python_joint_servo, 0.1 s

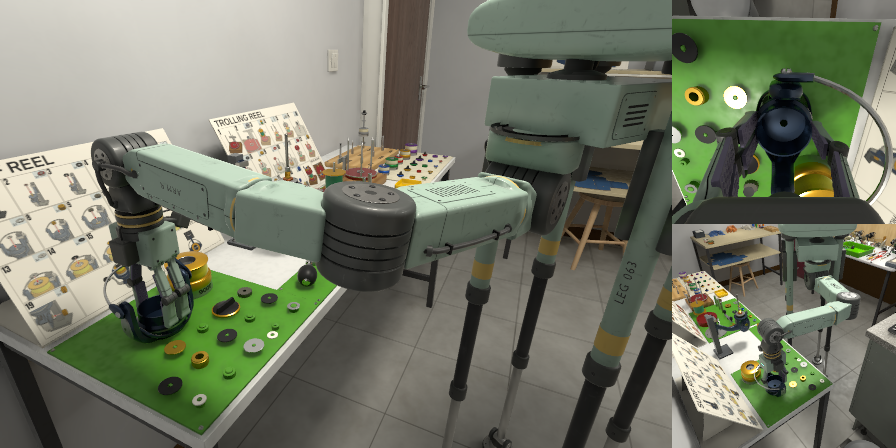R joints -16 96 86 79 85 95 83, 773 -242 44, 0 0 -100, 56 -83 0, 66. Torso joints 604. Base. Camera 791 367 431, -46 -79 -41, -87 50 1
arm.servo_j([-0.276, 1.671, 1.504, 1.376, 1.486, 1.651, 1.443])
arm.gripper.move(0.066)
torso.move(0.604)
base.move(0.000, 0.000, 0.000)

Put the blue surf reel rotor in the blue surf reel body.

arm.servo_j([-0.275, 1.675, 1.501, 1.374, 1.482, 1.655, 1.443])
arm.gripper.move(0.058)
